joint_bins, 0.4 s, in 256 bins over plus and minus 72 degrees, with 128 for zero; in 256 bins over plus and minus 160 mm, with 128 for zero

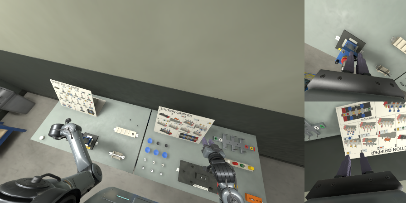R joints -38 12 11 136 -20 -51 26, 363 -300 314, 71 0 -71, 0 100 -1, 30. L joints -5 2 52 95 56 -96 93, 180 581 172, 0 0 -100, 36 -93 0, 13. Torso joints 700. Base. Head 15 64. Camera 220 16 992, 42 11 -90, 26 -97 0

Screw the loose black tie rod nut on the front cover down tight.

128 128 128 128 128 128 128 81 128 131 126 126 140 127 153 22 128 128 128 128 128 128
